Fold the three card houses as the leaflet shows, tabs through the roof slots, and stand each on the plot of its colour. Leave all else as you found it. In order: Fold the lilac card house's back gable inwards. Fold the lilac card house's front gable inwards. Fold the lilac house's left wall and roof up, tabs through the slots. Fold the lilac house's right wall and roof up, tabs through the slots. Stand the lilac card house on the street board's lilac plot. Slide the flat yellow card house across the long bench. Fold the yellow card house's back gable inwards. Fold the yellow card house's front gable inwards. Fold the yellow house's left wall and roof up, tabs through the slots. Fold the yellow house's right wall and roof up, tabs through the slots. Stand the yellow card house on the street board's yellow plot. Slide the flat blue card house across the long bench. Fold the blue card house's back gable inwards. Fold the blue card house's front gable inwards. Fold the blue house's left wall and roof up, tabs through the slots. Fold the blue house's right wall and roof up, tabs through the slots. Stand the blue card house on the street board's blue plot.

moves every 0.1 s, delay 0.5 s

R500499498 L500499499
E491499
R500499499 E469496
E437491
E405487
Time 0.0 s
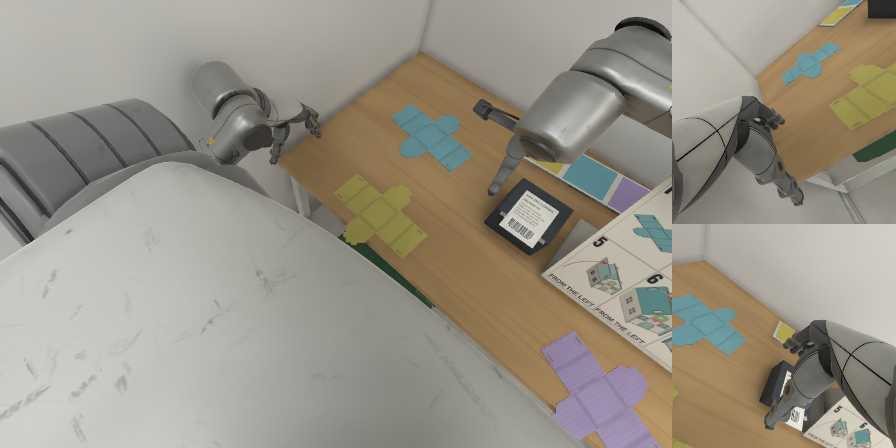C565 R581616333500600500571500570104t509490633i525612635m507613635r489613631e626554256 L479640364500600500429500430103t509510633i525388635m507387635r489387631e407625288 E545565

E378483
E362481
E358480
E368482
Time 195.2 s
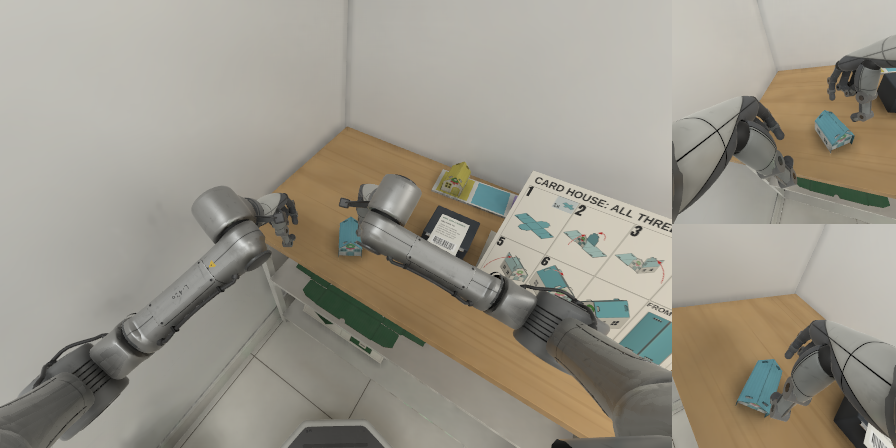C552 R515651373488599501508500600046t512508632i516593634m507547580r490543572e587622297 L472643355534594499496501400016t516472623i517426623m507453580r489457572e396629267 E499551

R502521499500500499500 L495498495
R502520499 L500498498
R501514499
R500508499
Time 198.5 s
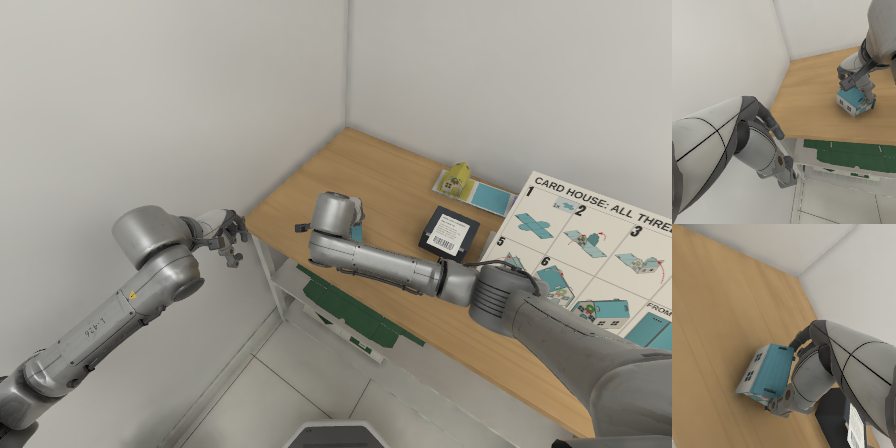C552 R512664373526597498510499599047t512507633i517593633m507547573r490543565e573620303 L450641343526597499496500400016t516472623i517426623m507453580r489457572e382623255 E499551

R515469503500503500500t499507500e511489509
R528460508500505500500t499507500i501492500
R542462514500508500500t499507500
R550467516499510500500t499507500
R552469517499510500500t498507500
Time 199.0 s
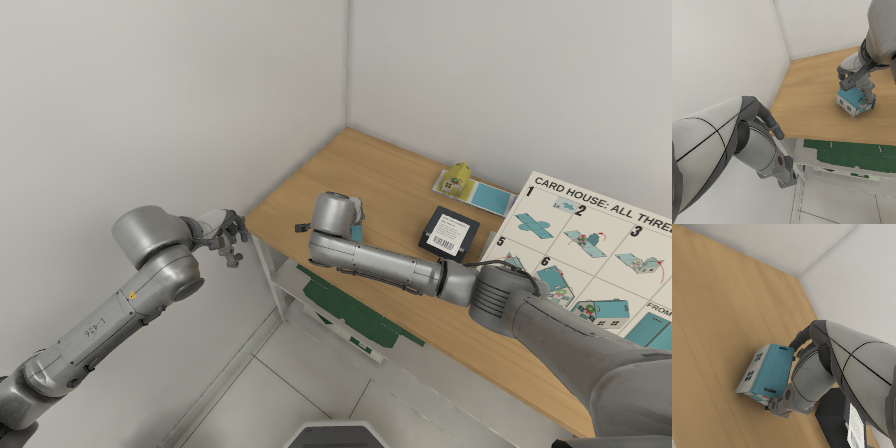C552 R512664373526597498510499599047t512507633i516593632m507548571r489545563e574619304 L450641343526597499496500400016t516472623i517426623m507453580r489457572e382623255 E499551

R552470517500511500500t498507500e524483506
R552472517500511500500t498507500e523482506
R553477518500511499500t498507500e521484505
R555483518500512499500t498507500e519486504
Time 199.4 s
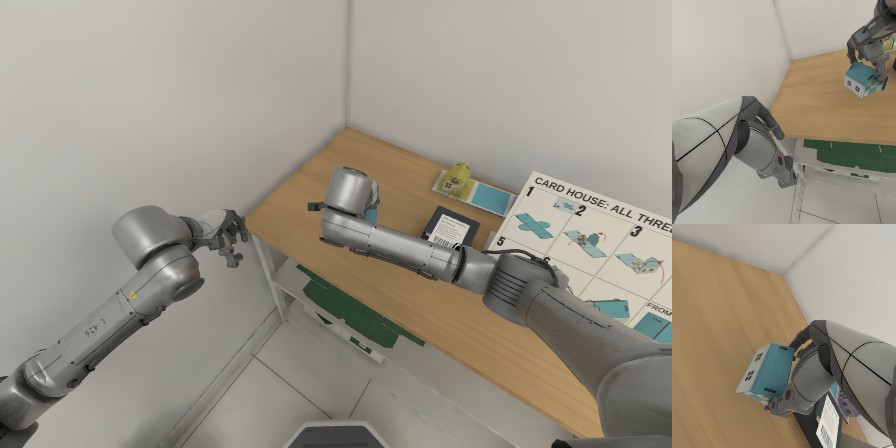C552 R526648378525597496520499598047t512508633i517593632m507548570r489545563e583614307 L450641343526597499496500400016t516472623i517426623m507453580r489457572e382623255 E499551

R556488519500513499500t498507500e517486503
R556493520501513500500t498507500e515486502
R556499520501512500500t498507500
R556504521501511499500t498507500
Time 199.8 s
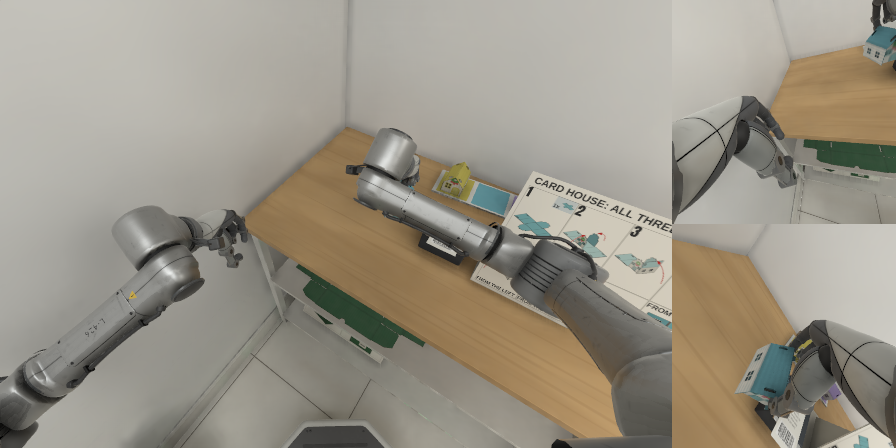C552 R549636386523597491535500594047t512508633i517593632m507548570r489545563e594607309 L450641343526597499496500400016t516472623i517426623m507453580r489457572e382623254 E499551

R555510521501509499500t498507500
R553515521501506500500t498507500
R551520521501503500500t498507500
R551524521501502499500t498507500e502491505
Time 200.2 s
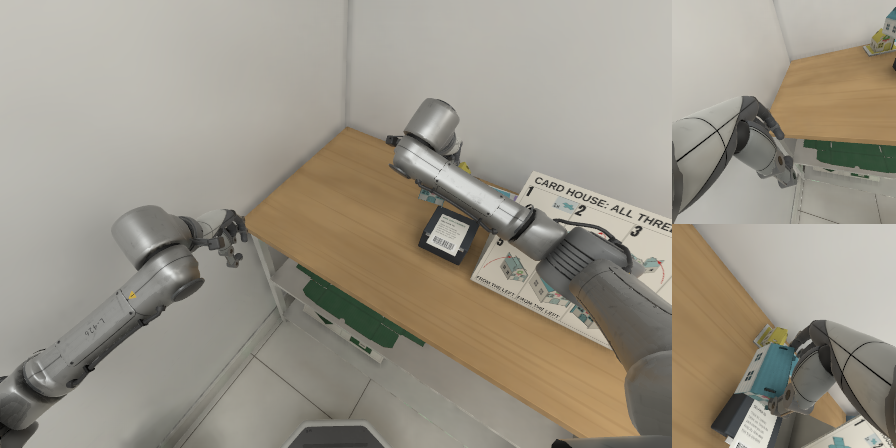C552 R573633394521597486552500585047t512508633i517593632m507548570r489545563e601602309 L450641343526597499496500400016t516472623i517426623m507453580r489457572e382623254 E499551

R547526520t498507500e498492507
R542526518t498507500e493494509
R534525514502500499500t498507500
R525521510t498507500
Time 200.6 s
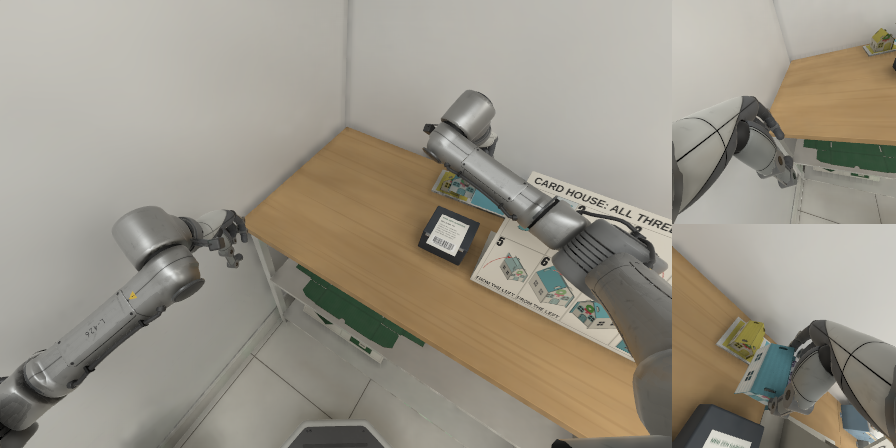C552 R596638404519597483562501578047t512508633i517593632m507548570r489545563e604598310 L450641343526597499496500400016t516472623i517426623m507453580r489457572e382623254 E499551

R517520506t498507500
R509519503501500500500t498507500
R503518501t498507500
R499516500t498507500 L500500499
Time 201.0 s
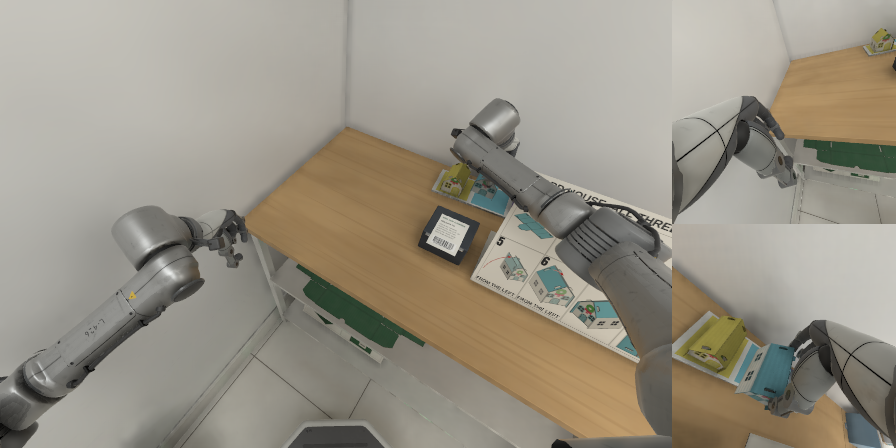C552 R616649413520596482564501577047t512508633i517593632m507548570r489545563e601594313 L450640343526597499496500400016t516472623i517426623m507453580r489457572e381623254 E499551

R498512499t498507500
R499507498t498507500
R499503498t498507500
Rt498507500
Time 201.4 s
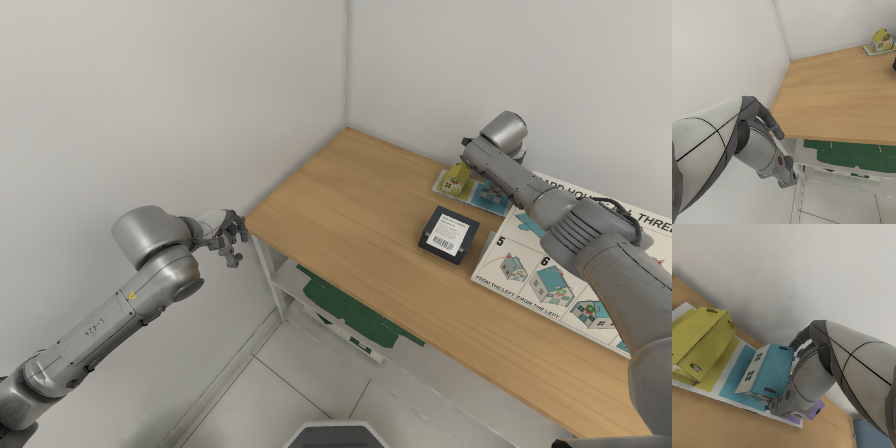C552 R623658416519597483564501577047t512508633i517593632m507548570r489545563e596594316 L450640343526597499496500400016t516472623i517426623m507453580r489457572e381623254 E499551

R500500498501500500500t498507500
Rt498507500
Rt498507500
Rt499504500i500496500
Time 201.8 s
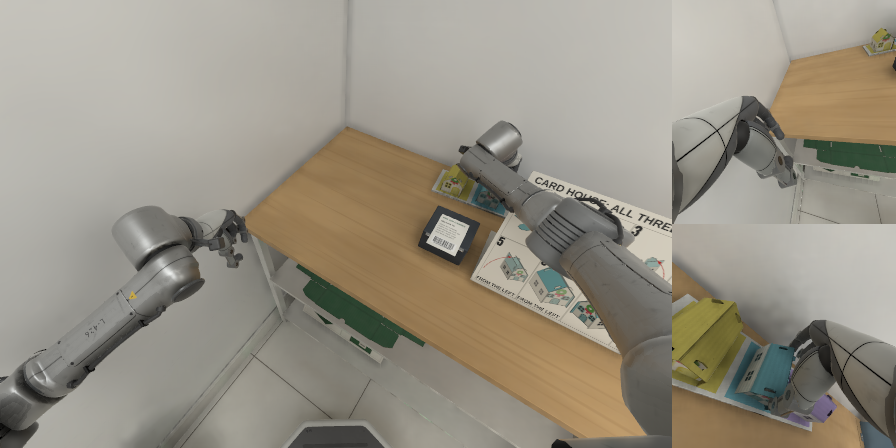C552 R623663416520597483564501577047t512508633i517593632m507548570r489545563e593595317 L450641343526597499496500400016t516472623i517426623m507453580r489457572e382623254 E499551

Rt500501500i500500501
Rt500499501i500501501
Ri500501501
Rt500499501i500501502
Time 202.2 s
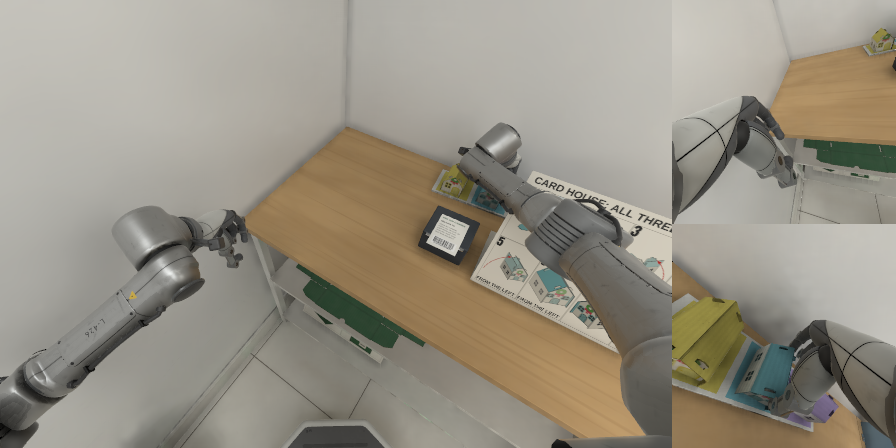C552 R623663416520597484564500577048t511507633i517594633m507548570r489545563e593596317 L450641343526597499496500400016t516472623i517426623m507453580r489457572e382623254 E499551

hold
Rt499496500i500504502m500500501
Rt499493500i500508501m500499505r500499504
Rt498489499i500512500m500500506r500499506
R499498498m500500506
Rt500497500i500503500m500500505r501499504
Rr501499503
Ri500498501
Rt500501500m500500501r500500501
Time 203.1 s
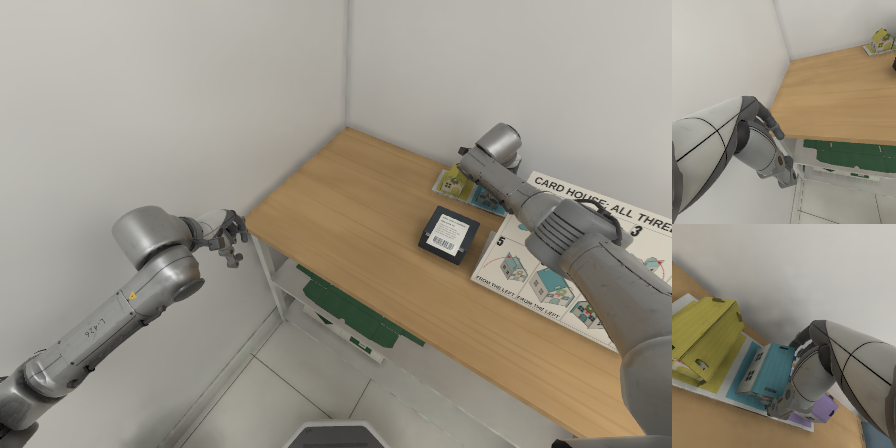C552 R623664416520597484564500577060t510499634i516602635m507547573r489545565e593596317 L450641343526597499496500400016t516472623i517426623m507453580r489457572e382623254 E499551

Ri500499500
hold
R500496498t500502500i500502499
R500491498t500508502i500501500m500500499r500500499
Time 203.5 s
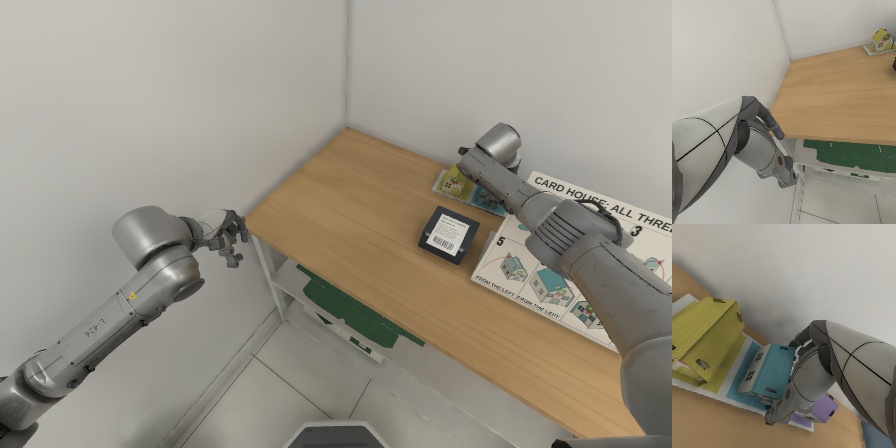C552 R623663416520597484564500577067t509494634i516608635m507547579r490543571e593596317 L450641343526597499496500400016t516472623i517426623m507453580r489457572e382623254 E499551

R500482498t500510502i499500500m500500496r500500497
R499473498t500508501i500498500
R496464496t499504500i500495501m500500497r500500497
R488458493t499502500m500500497r500500497
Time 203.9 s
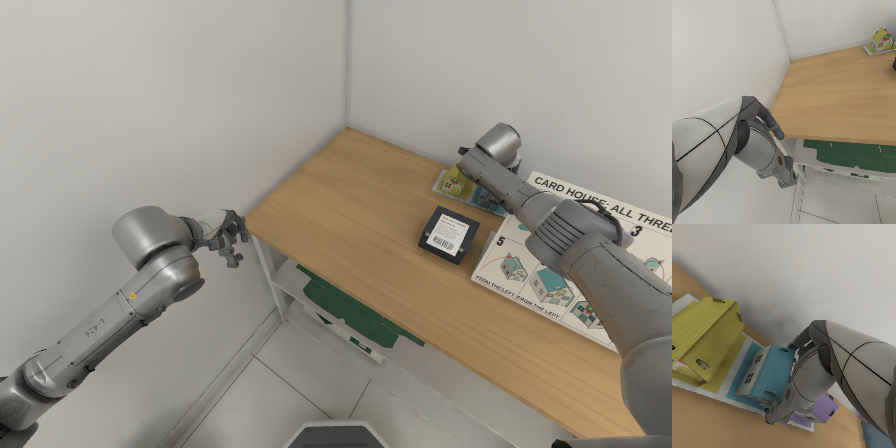C552 R623663416520597484564500577066t509494633i516604637m507547580r489543571e594596316 L450641343526597499496500400016t516472623i517426623m507453580r489457572e382623254 E499551

R478458489t499501500i500498501m500500497r500500497e515492497
R467464485499500500500t499501500i500499500m500500497r500501498
R457472482t499501500i500501500m500500499
R450478479t499500500m500500501r500501501
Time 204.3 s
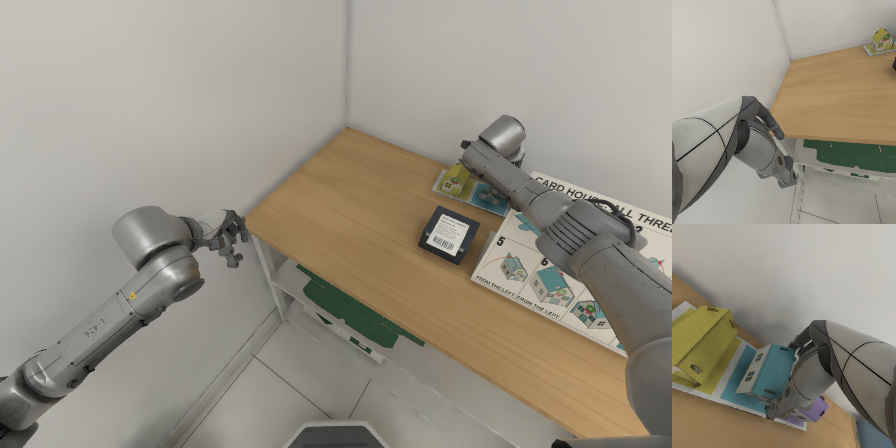C552 R623655416520597484564499577060t510501635i516605636m507547576r489543568e600594314 L450641343526597499496500400016t516472623i517426623m507453580r489457572e382623254 E499551

R448482479t499500500i500501500m500500503r500500502
R451484480t499500500m500500503r500500502
R461487483t499503500i500496501e488503505
R474492488t499505500i501493501m500500499r500500499
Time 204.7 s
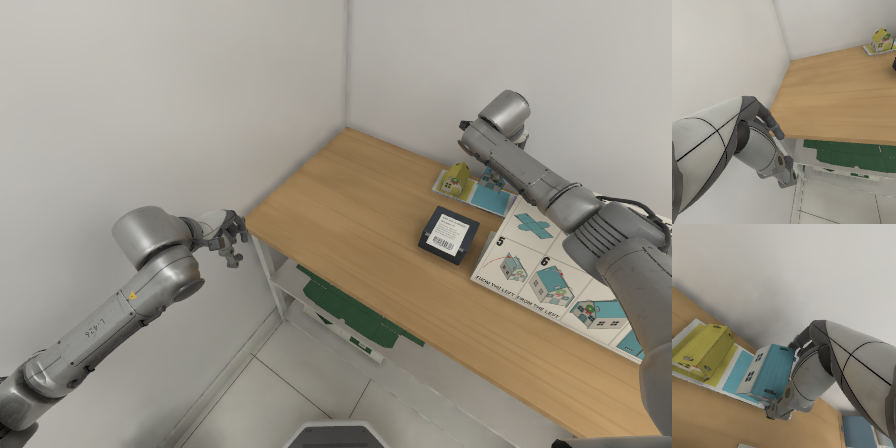C552 R611638411520597485564499577060t510500634i516604636m507547573r489544565e605594311 L450641343526597499496500400016t516472623i517426623m507453580r489457572e381623254 E499551

R487496494t499505500m500500497r500501498
R495498498t498504500i500497500r500501497
Rt498503500i499500500
Rt498501500i499501500r500499500 L500499499
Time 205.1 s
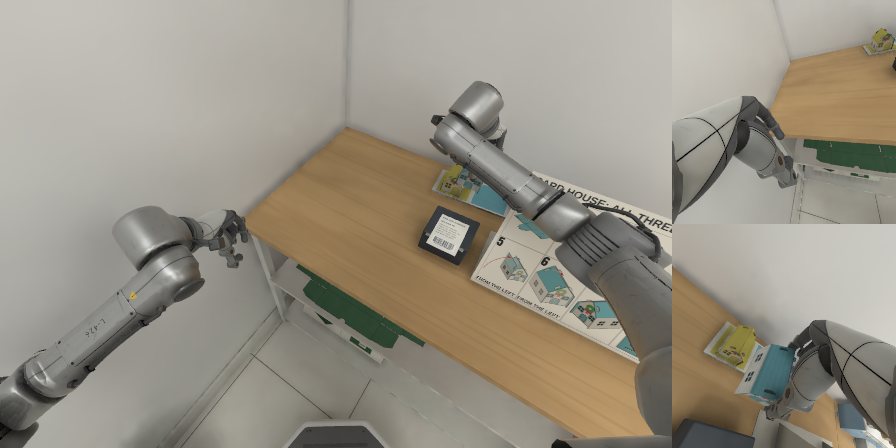C552 R591631403520597485564499577062t510499634i516607636m507547576r489544567e602598311 L450641343526597499496500400016t516472623i517426623m507453580r489457572e382623254 E499551

R500499498t498501500m500500501r500499502
R508501501t498500500i500500499m500500502
R523505508t499500500m500500503r500500503
R533508513t499500500i500501500m500500503
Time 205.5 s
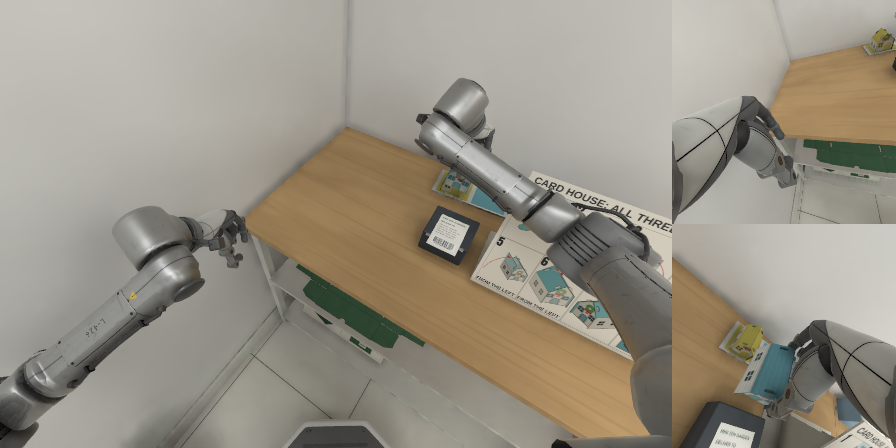C552 R586629401520597484564500577057t511501634i517602637m507547573r489545565e601598312 L450641343526597499496500400016t516472623i517426623m507453580r489457572e382623254 E499551

R537509514t499496500i500503500
R537508513m500500502r500499501
R536507513r500499501
R535507513t500497500i500501500m500500503r500499503
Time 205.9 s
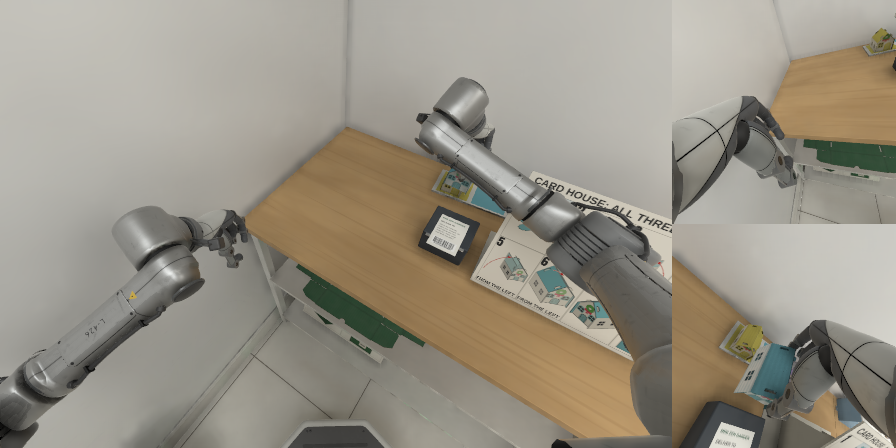C552 R588630402520597484564500577058t510501634i516603636m507547574r489544566e602597312 L450641343526597499496500400016t516472623i517426623m507453580r489457572e382623254 E499551

R535508513e502490505
R532510511e499491506
R527513509e495495506
R519516507
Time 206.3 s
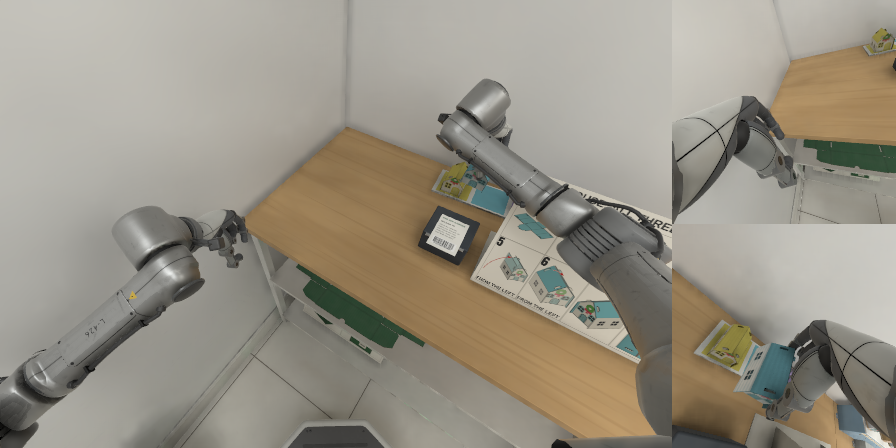C552 R604634408519597483564501577063t510497634i516606636m507547577r489544568e604594312 L450641343526597499496500400016t516472623i517426623m507453580r489457572e382623254 E499551

R512520504
R507522501
R503524500
R500524499
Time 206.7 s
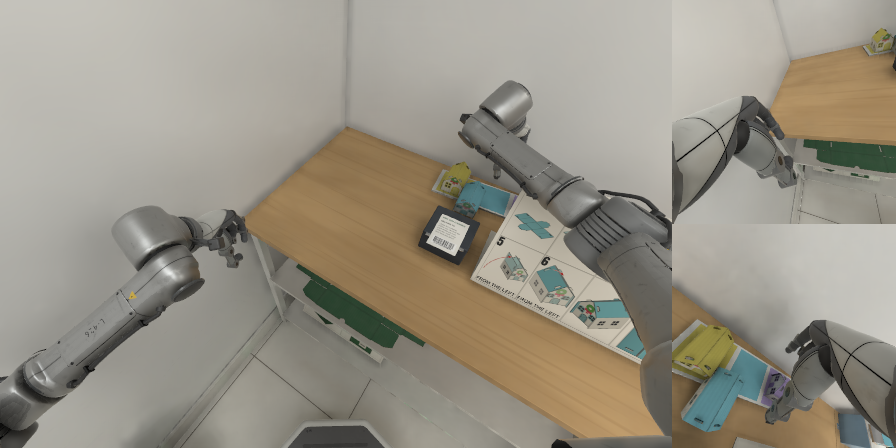C552 R618639413519597483564501577066t509495634i516607636m507547580r489543571e604591314 L450641343526597499496500400016t516472623i517426623m507453580r489457572e382623254 E499551

R499521498
R499518498
R500514498
R500512498
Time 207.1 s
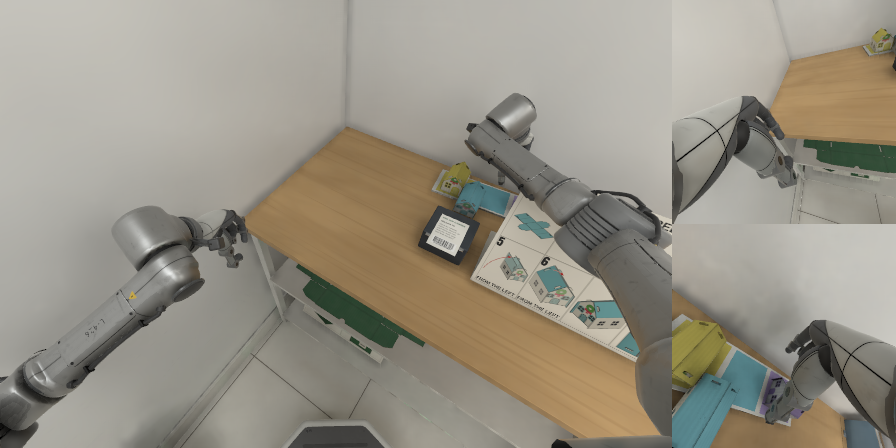C552 R623648416519597483564501577066t509495634i516607636m507547580r489543571e600592315 L450641343526597499496500400016t516472623i517426623m507453580r489457572e382623254 E499551

R500512498
R500510498
R499506499
R499503499
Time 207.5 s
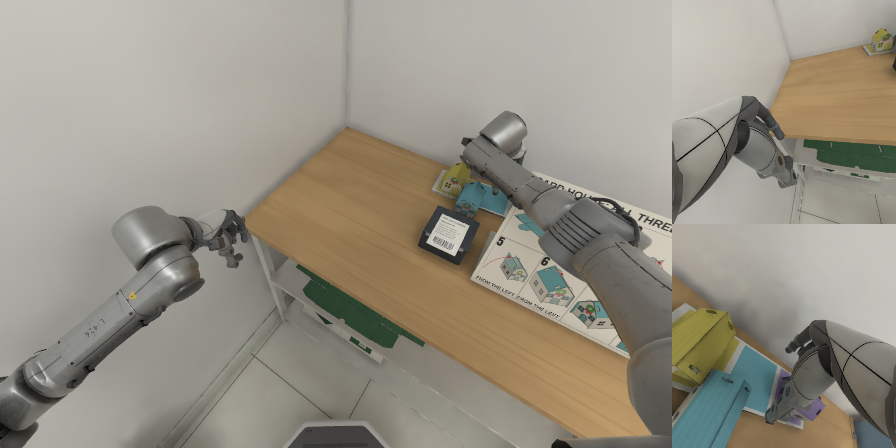C552 R623658416520597483564500577066t509495634i516607636m507547580r489543571e596595316 L450641343526597499496500400016t516472623i517426623m507453580r489457572e382623254 E499551

hold
hold
hold
hold
